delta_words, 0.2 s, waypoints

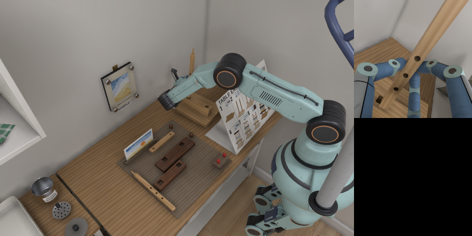R 56 879 1090, 45 22 87, 89 -4 -45, 15, tips 0 -20 146, 10 9 143, -10 9 143. Base. Camera 1862, -1 73 68, 100 2 0

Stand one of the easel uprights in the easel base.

R right 9 down 4 away 14 tipaway 2 cw 6 tipleft 2 close 14t500509496i497495498m503495497 B500500500
